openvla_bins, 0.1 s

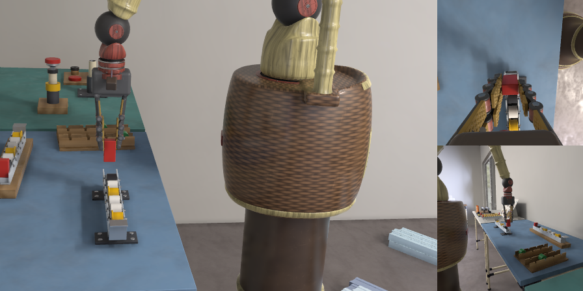R -269 -13 1719, -7 95 32, 98 1 20, 28. Camera 668, 7 -95 -31

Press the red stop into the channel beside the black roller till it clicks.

128 133 128 128 128 128 35
